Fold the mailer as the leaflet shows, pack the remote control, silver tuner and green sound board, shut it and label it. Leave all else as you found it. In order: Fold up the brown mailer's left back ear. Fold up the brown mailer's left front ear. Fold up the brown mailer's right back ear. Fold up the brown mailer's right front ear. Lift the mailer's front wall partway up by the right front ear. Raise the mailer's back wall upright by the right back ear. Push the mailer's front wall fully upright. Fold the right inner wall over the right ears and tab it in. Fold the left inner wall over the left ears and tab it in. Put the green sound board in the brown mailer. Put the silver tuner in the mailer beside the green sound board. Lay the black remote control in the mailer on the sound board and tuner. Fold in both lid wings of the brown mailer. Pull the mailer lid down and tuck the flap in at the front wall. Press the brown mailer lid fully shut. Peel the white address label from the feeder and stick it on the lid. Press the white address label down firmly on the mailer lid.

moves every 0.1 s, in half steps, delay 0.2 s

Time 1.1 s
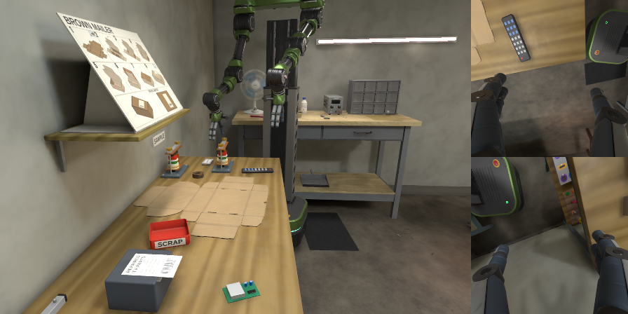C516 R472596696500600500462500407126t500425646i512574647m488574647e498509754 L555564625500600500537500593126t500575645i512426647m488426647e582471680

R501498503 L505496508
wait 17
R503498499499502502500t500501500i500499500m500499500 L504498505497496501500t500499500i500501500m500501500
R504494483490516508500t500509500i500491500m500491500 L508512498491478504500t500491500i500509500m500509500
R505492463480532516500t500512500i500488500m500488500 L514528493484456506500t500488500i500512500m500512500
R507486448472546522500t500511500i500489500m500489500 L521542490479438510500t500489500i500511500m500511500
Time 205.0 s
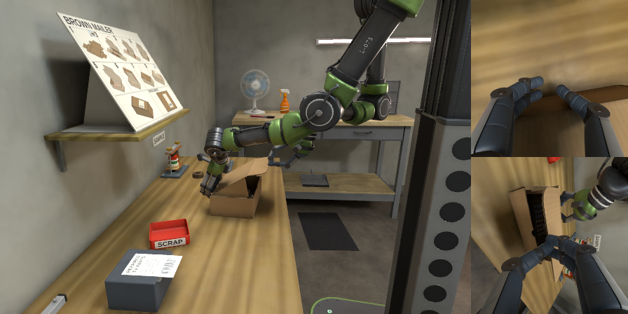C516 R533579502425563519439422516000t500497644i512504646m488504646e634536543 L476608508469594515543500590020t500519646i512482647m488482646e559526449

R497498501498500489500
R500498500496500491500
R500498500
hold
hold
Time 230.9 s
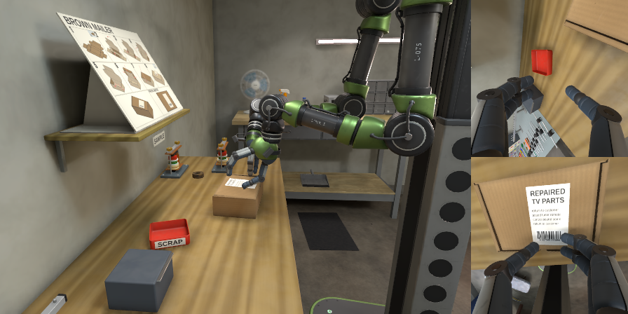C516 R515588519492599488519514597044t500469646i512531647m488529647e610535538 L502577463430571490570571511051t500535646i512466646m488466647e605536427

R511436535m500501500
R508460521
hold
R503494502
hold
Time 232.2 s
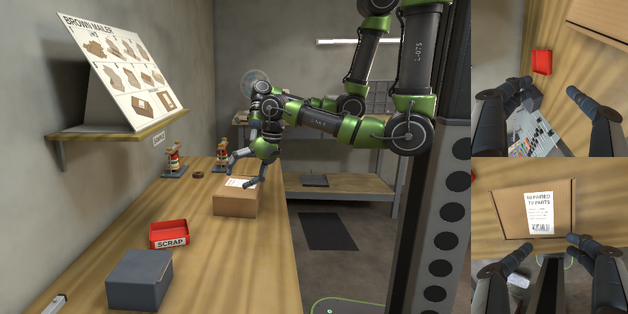C516 R517575526492599488519514597052t500465646i512534647m488534647e610535539 L502578463430571490570571511052t500535646i512466646m488466647e605536427

done
